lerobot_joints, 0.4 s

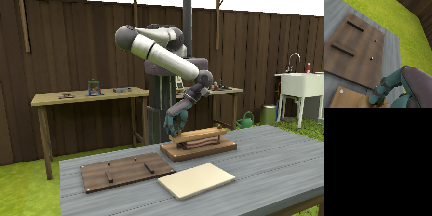R joints 58 92 58 110 62 -96 -17, 412 -159 97, 2 -1 -100, -23 -97 1, 10, tips -2 36 122, 23 57 125, 10 65 127, -10 42 60, -21 40 54. Torso joints 889. Base. Camera 1226 -572 397, -90 39 -21, 40 92 -2
{"j1.pos": 58.1, "j2.pos": 92.1, "j3.pos": 58.5, "j4.pos": 110.0, "j5.pos": 62.4, "j6.pos": -96.3, "j7.pos": -17.2, "grip.pos": 11, "thumb_x.pos": -2.5, "thumb_y.pos": 35.7, "thumb_z.pos": 121.6, "index_x.pos": 23.5, "index_y.pos": 56.9, "index_z.pos": 124.9, "middle_x.pos": 10.3, "middle_y.pos": 65.4, "middle_z.pos": 127.1, "ring_x.pos": -9.8, "ring_y.pos": 41.7, "ring_z.pos": 60.1, "little_x.pos": -21.1, "little_y.pos": 40.2, "little_z.pos": 54.4, "t1.pos": 888.7, "forward.pos": 0.0, "left.pos": 0.0, "turn_left.pos": 0.0}

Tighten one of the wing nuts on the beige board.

{"j1.pos": 60.3, "j2.pos": 87.6, "j3.pos": 53.8, "j4.pos": 117.3, "j5.pos": 54.6, "j6.pos": -89.1, "j7.pos": -27.7, "grip.pos": 41, "thumb_x.pos": 17.2, "thumb_y.pos": 17.1, "thumb_z.pos": 124.0, "index_x.pos": 23.5, "index_y.pos": 71.9, "index_z.pos": 124.9, "middle_x.pos": 7.2, "middle_y.pos": 74.6, "middle_z.pos": 124.2, "ring_x.pos": -9.8, "ring_y.pos": 41.5, "ring_z.pos": 64.9, "little_x.pos": -21.0, "little_y.pos": 39.5, "little_z.pos": 58.9, "t1.pos": 889.5, "forward.pos": 0.4, "left.pos": 0.1, "turn_left.pos": 0.0}
